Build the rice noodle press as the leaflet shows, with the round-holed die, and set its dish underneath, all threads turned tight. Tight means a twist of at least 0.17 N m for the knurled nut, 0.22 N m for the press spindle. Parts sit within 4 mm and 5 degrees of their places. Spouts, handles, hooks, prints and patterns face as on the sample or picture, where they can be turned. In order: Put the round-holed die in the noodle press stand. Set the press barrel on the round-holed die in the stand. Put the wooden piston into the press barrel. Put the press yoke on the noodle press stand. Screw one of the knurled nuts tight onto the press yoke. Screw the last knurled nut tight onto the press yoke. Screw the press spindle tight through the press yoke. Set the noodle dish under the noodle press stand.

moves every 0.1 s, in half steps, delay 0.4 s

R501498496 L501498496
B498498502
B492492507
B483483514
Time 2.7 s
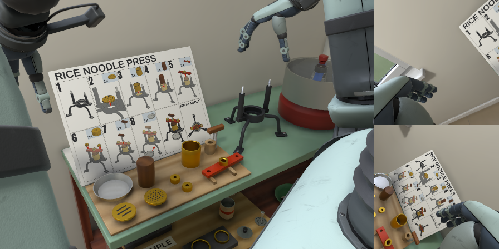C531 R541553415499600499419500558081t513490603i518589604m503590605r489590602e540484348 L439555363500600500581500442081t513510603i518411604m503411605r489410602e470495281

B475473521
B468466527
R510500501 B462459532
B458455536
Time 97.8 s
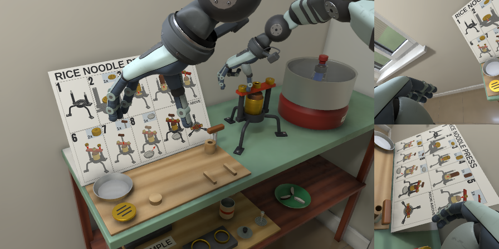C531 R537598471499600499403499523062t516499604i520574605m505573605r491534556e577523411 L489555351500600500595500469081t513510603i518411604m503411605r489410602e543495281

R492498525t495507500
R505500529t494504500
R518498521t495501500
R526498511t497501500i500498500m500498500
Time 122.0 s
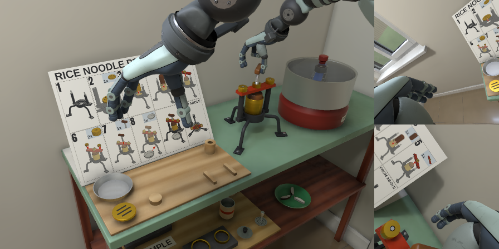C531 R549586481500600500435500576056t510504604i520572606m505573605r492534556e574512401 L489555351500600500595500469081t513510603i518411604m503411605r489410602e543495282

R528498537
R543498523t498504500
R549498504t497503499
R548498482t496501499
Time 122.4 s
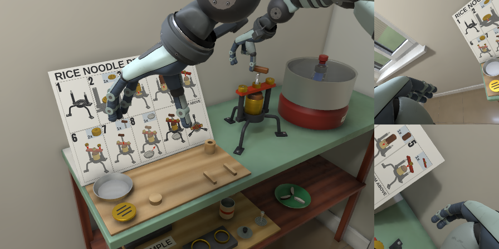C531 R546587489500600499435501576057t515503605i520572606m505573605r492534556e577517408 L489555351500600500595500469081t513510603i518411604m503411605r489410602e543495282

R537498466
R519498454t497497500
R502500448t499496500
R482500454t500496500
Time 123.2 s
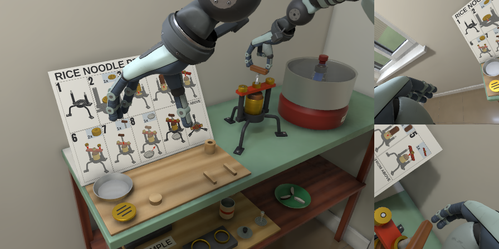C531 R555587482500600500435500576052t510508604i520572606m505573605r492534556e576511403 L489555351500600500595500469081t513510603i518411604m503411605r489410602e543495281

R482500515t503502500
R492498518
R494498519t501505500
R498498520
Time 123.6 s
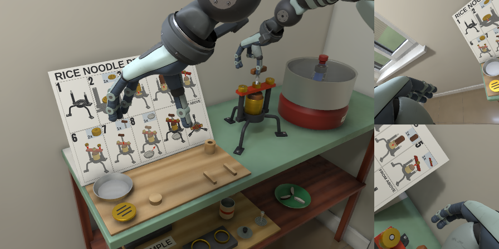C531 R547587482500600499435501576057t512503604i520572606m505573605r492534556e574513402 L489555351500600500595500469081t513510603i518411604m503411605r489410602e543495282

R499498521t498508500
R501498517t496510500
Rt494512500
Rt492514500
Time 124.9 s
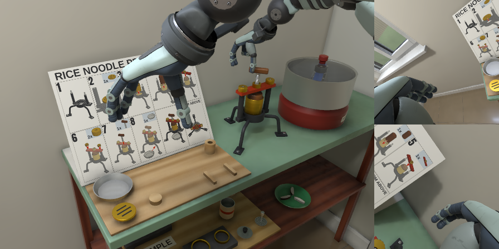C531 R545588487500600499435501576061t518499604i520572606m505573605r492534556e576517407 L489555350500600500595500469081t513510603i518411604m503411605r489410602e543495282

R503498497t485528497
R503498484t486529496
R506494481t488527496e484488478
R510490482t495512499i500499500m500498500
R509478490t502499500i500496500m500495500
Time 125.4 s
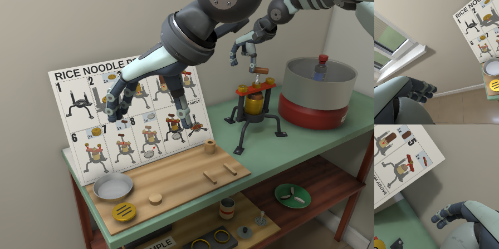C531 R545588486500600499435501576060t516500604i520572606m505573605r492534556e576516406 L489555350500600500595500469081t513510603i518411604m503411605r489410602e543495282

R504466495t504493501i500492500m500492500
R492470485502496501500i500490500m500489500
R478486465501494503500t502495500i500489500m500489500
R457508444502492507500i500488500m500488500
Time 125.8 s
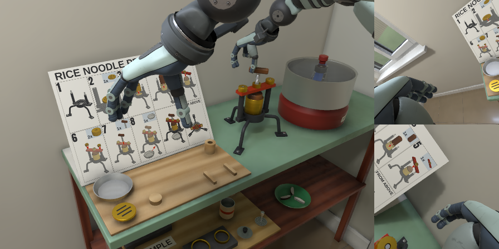C531 R546587482500600499435501576045t508514604i520572606m505572605r492534556e573513402 L489555351500600500595500469081t513510603i518411604m503411605r489410602e543495282

R442524428503488509500t501506499i500498499m500499499
R436536420507482511500t502522497i499493497m500494497r500500498
R437544418508478513500t501503500i500497500m500498500r500499500
R438546420507476517500t500501501i500497501r500500501
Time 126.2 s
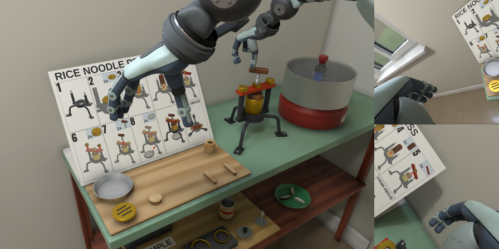C531 R542583479498600500433499574041t512507605i520560606m505560605r492534556e571510397 L489555351500600500595500469081t513510603i518411604m503411605r489410602e543495282

R436546420506474519500t499498501m500498502r500500501e466524476
R436548420508472520500t500505500i500499500
R438550420508470520500
R438550420508470520500t500506500
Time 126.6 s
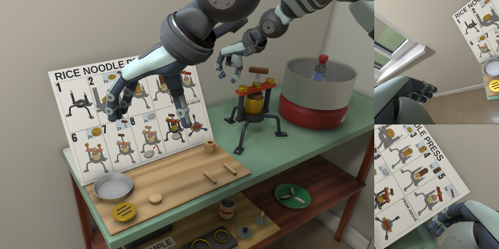C531 R528591463489599504425489565024t513518604i520554605m505555604r492533555e563511389 L488555351500600500595500469081t513510603i518411604m503411605r489410602e543495282

R437550422510470520500t500505500
R437550422510470520500t500505500
R437550422508470520500t500506499i500497500m500497499
R437550422508472520500t502519494i499490497m500490496r500500498
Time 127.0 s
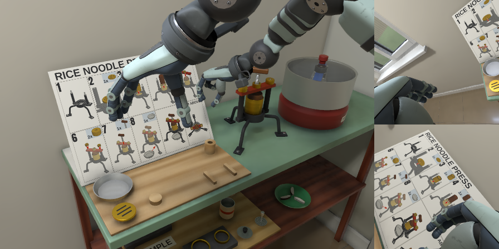C531 R513601447474596507416474547021t513519604i520553605m505553605r492534556e556518386 L489555351500600500595500469081t513510603i518411604m503411605r489410602e543495282

R437550422508474520500t500501500i500501500m500501500r500500499e472566489
R437550422507476517500r500500501
R437550422506480515500r500500501
R442546428504484512500
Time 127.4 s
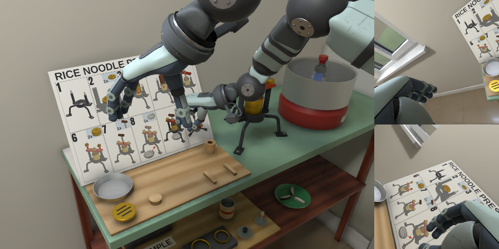C531 R498612432460591507412459526014t513525604i520552605m505552605r492534556e551528385 L489555351500600500595500469081t513510603i518411604m503411605r489410602e543495282

R451538438504488508500
R464528455503492505500
R478516472
R490506486501498503500
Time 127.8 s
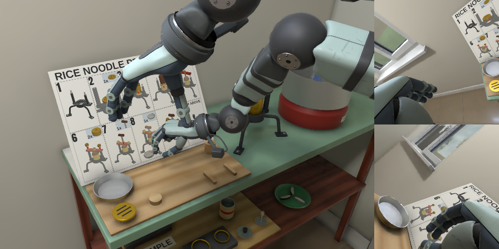C531 R484623417449586504415448510014t513526604i520553605m505553605r492534556e546541381 L489555351500600500595500469081t513510603i518411604m503411605r489410602e543495282

R498500493
hold
hold
R492512497
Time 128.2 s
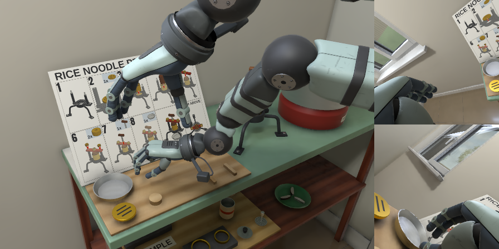C531 R476629409446584503416446505015t513525604i520553605m505553605r492534556e545545379 L489555351500600500595500469081t513510603i518411604m503411605r489410602e544495282

R482526498
R475538498
R473540499t500501500i500499500m500498500
R480532498t500504500i500496500m500495500
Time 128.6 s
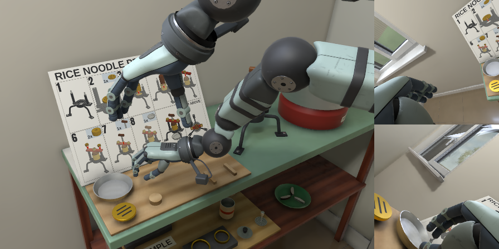C531 R476629409445584503416445504015t513525604i520553605m505553605r492534556e545546380 L489555351500600500595500469081t513510603i518411604m503411605r489410602e543495282

R488518498
R494508498t500504500i500495500m500495500
Rt500504500i500495500m500495500
R503498497i500495500m500495500
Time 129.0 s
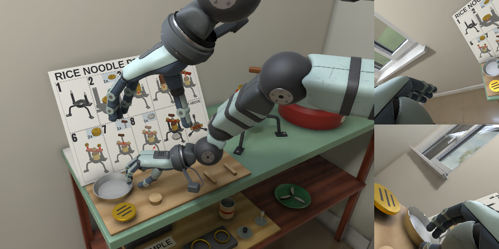C531 R470637409445584503416445504015t513526604i520553605m505553605r492534556e545555382 L489555351500600500595500469081t513510603i518411604m503411605r489410602e543495282

Rt500504500i500495500m500495500
Rt499504500i500495500m500499500
Rt499500500i500498500m500499499
Rt500507497i499497498m500496497r500500499
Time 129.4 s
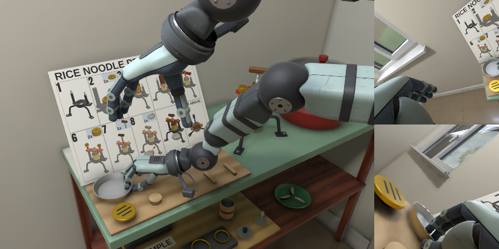C531 R469639409445584503416445504004t513530604i520547605m505547606r492534556e545557382 L489555351500600500595500469081t513510603i518411604m503411605r489410602e543495282

Rt502514494i498493496m500492495r500500497
Rt502517493m500492496
Rt502513495i499496497m499494497
Rr500500498
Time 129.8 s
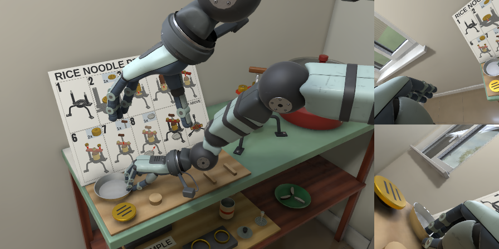C531 R469639409445584503416445504000t513532605i520544606m505545606r492534556e545557382 L489555351500600500595500469081t513510603i518411604m503411605r489410602e543495282

Ri498495498r500500498
R501494498r500500498
R501480498500502500500
R505462497r500500498
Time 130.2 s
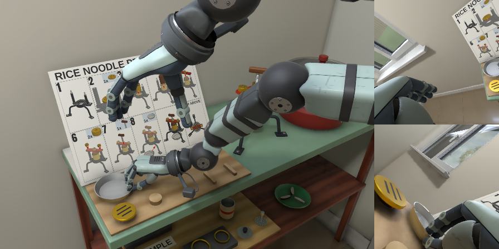C531 R469639409445584503416445504000t513533604i520544605m505544605r492534553e545557382 L489555351500600500595500469081t513510603i518411604m503411605r489410602e543495282

R521436499500506500500
R543420504502512501500
R570426511501516503500i499492497r500501498
R592444516501518503500t502513495i498491496m500493497
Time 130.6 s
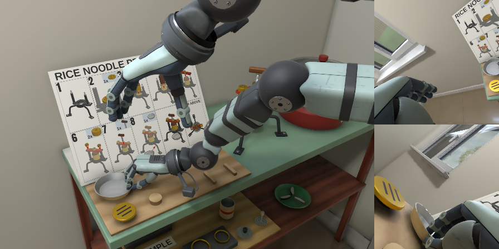C531 R469637409445584503416445505000t513533604i519544605m504544605r492534551e545553381 L489555351500600500595500469081t513510603i518411604m503411605r489410602e543495282

R603466519501522503500t502515494i498490496m500492496
R609480521503526503500t502516493m500491495r500501499
R611492520503528503500
R612498518501530503500
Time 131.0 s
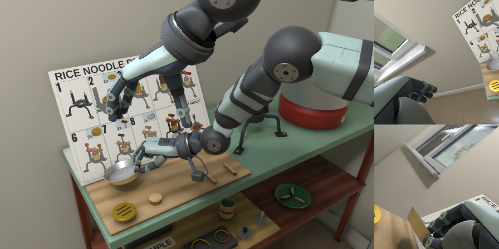C531 R480623411445583509418444512000t513534604i520545605m504544605r492534548e546535378 L489555351500600500595500469081t513510603i518411604m503411605r489410602e543495282

R612504518501530503500
R612508518503532505500
R611512520504532506500
R609514519503534503500e492544504
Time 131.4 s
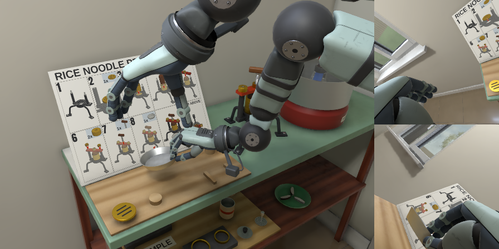C531 R503619415446582521423442527000t513534603i520544605m505544605r492536547e547531377 L489555351500600500595500469081t513510603i518411604m503411605r489410602e543495282

R609514519503534503500e501538523
R611516522503532505500e504542533
R612518524503532505500e504552539
R608518525503530503500
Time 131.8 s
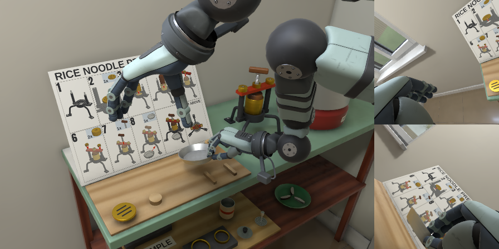C531 R526621419451580535432440542000t513534603i520544605m505544605r492536547e543541373 L489555351500600500595500469081t513510603i518411604m503411605r489410602e543495282

R606518529503530503500
R603520534503526503500
R600522541501524503500
R594524548501522503500
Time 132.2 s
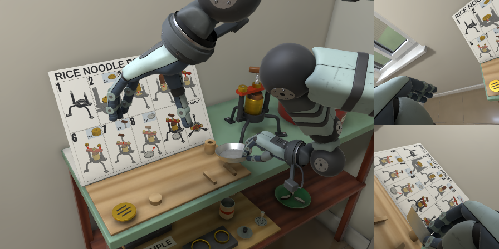C531 R549624424458578547446437556000t513534603i520544605m505544605r492536547e544552380 L489555351500600500595500469081t513510603i518411604m503411605r489410602e543495282

R572524555501518503500
R548522560501514503500
R518516552502508501500e532500544
R498510537500504500500e521490532
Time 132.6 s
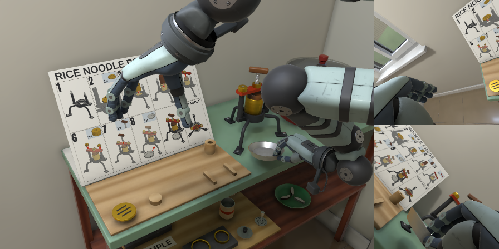C531 R571629431466576555458435564000t513534603i520544605m505544605r492536547e551564391 L489555351500600500595500469081t513510603i518411604m503411605r489410602e543495282

R492502516500502500500e511486518
Re504492508
hold
hold
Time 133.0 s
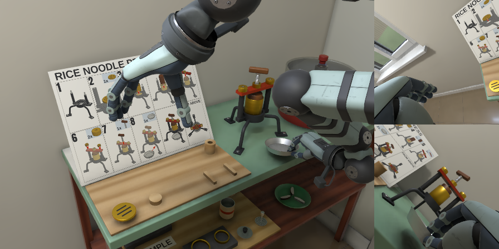C531 R580633443470575559465434566000t513534603i520544605m505544605r492536547e557566400 L489555351500600500595500469081t513510603i518411604m503411605r489410602e543495282

R492502510502500501500t502515494i497489495r500501500
R482506522504500501500
R475510532505500504500
R471510537507500504500
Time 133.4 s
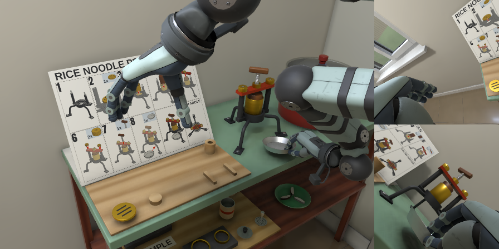C531 R579633444471575559465434567000t513534603i520544605m505544605r492536547e558565401 L489555351500600500595500469081t513510603i518411604m503411605r489410602e543495282

R468510540507500504500
R468510540505500504500
R473508537500500500500
R476506534495500496500
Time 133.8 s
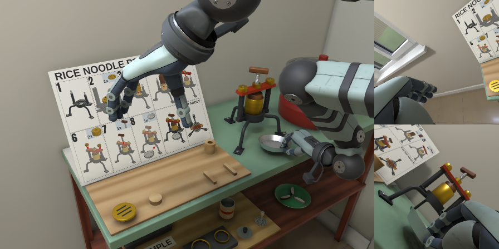C531 R575636450470573561466432565000t513534603i519544605m505544605r492536547e563562407 L489555351500600500595500469081t513510603i518411604m503411605r489410602e543495282

R476506534491500495500
R477504532491498497500
R480502529492498497500
R482502523
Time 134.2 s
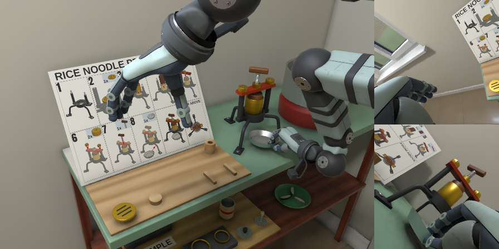C531 R569638459469572562467431564000t513534604i519544605m505544605r492537547e573557415 L489555351500600500595500469081t513510603i518411604m503411605r489410602e543495282

R486502518t501516493i499490495m499493496
R489500513
R496498507
hold
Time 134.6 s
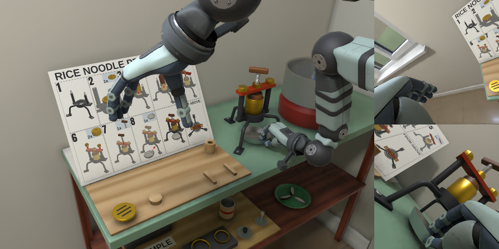C531 R564640466471576557465436568000t513534604i518544605m505543605r492537547e585552422 L489555351500600500595500469081t513510603i518411604m503411605r489410602e543495282

hold
R503498499
R503500503
R504500506
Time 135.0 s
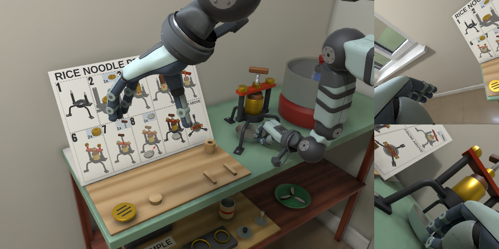C531 R562641469471577557465436568000t513534604i520543605m504544605r492537547e587552423 L489555351500600500595500469081t513510603i518411604m503411605r489410602e543495282

R504500506
hold
hold
hold
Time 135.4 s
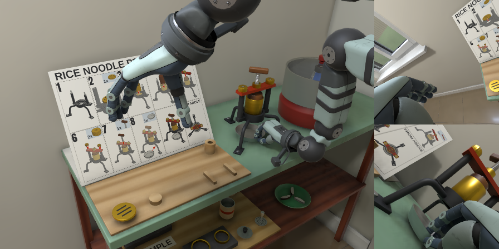C531 R562641469471577557465436568000t512534604i520543605m504544605r492537547e588553423 L489555351500600500595500469081t513510603i518411604m503411605r489410602e543495282

R501498496
R501500496t502512495i498494497m500494497
Rt501504499i499498499m500498499
Rt500499500i500501500m500501500
hold
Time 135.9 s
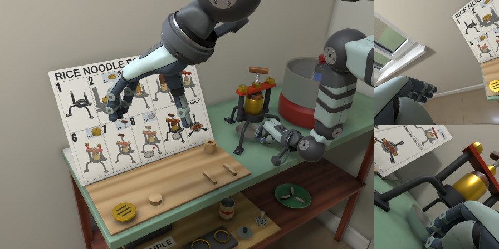C531 R563641470471577557465436568000t512534604i520543605m504544605r492537547e588553423 L489555351500600500595500469081t513510603i518411604m503411605r489410602e543495282

Rt500499500
Rt500499500i500501500m500501500
Rt500497500i500503500m500503500
Rt500495500i500505500m499504500
Rt500494500i500504500
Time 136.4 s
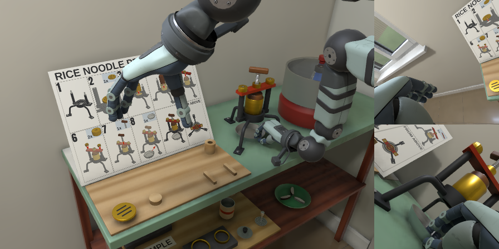C531 R562641470470577557465436568001t512532604i520545605m504546605r492537547e588553423 L489555351500600500595500469081t513510603i518411604m503411605r489410602e543495282

Ri500502500m500502500
Rt500494501
R503498497
R504498495t500494501
R504496493
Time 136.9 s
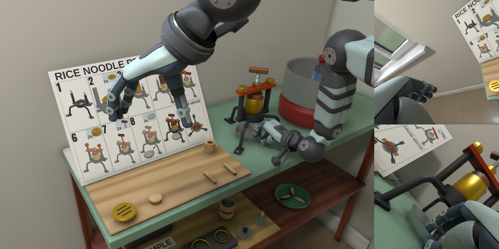C531 R562641470470577557465436568007t512530603i520550605m504550605r492537547e588553423 L489555351500600500595500469081t513510603i518411604m503411605r489410602e543495282

R504494493
R505490491
R506486487t500496502
R508480484t500499501
R511474480t500499500i500504500m500504500r500499504
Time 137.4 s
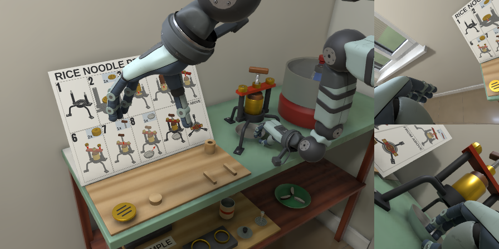C531 R563641469470577557465436568010t513528603i520550605m504550605r492537547e587553423 L489555351500600500595500469081t513510603i518411604m503411605r489410602e543495282

R515468473t500496500i500508500m501508500r500498505
R520460466t500492500i500511500m501511500r500498506
R523456461t500490500i500513500m501512500r500498505
R526460460
